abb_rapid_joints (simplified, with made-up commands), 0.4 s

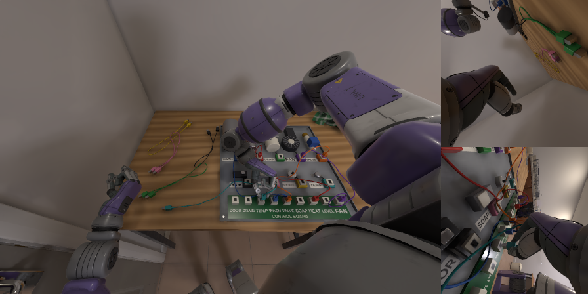R joints 98 45 -133 99 113 -94 154, 209 -266 905, -63 33 -70, -52 -85 7, 2, tips 15 35 125, 16 59 126, 7 44 66, -10 42 59. L joints -2 24 -17 117 8 -1 -79, 457 137 1000, 98 21 4, -21 98 -5, 12, tips 15 -27 124, 15 -66 125, 6 -43 74, -10 -40 66. Torso joints 517. Base. Head -28 50. Camera 98 -36 1409, 57 -30 -76, -47 -88 0
T_ROB_R: MoveAbsJ [98.2,44.8,-133.1,99.3,113.1,-94.0,154.2], v10, fine, tool0;
T_ROB_R: g_MoveTo 1.8;
T_ROB_R: Set_thumb [14.8,34.7,124.7];
T_ROB_R: Set_index [16.3,59.3,125.8];
T_ROB_R: Set_middle [6.8,43.8,66.0];
T_ROB_R: Set_ring [-10.0,42.0,59.3];
T_ROB_L: MoveAbsJ [-1.9,23.9,-16.7,117.0,8.0,-1.2,-79.3], v10, fine, tool0;
T_ROB_L: g_MoveTo 12.3;
T_ROB_L: Set_thumb [14.8,-27.5,124.0];
T_ROB_L: Set_index [14.9,-66.4,125.3];
T_ROB_L: Set_middle [6.5,-43.2,74.0];
T_ROB_L: Set_ring [-9.8,-40.3,65.8];
Set_torso [517.1];
Set_base [0.0,0.0,0.0];
Set_head [-28.0,49.9];

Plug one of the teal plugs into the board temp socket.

T_ROB_R: MoveAbsJ [96.3,44.6,-131.6,98.7,111.8,-94.2,156.4], v20, fine, tool0;
T_ROB_R: g_MoveTo 0.0;
T_ROB_R: Set_thumb [15.9,42.8,122.6];
T_ROB_R: Set_index [17.2,51.5,123.3];
T_ROB_R: Set_middle [6.8,43.8,66.1];
T_ROB_R: Set_ring [-10.0,42.1,58.6];
T_ROB_L: MoveAbsJ [-1.9,23.9,-16.8,116.8,8.0,-1.1,-79.3], v10, fine, tool0;
T_ROB_L: Set_thumb [14.8,-27.4,124.0];
T_ROB_L: Set_index [14.8,-66.0,125.9];
T_ROB_L: Set_middle [6.4,-43.3,74.2];
T_ROB_L: Set_ring [-9.8,-40.3,65.9];
Set_base [0.0,0.1,0.0];
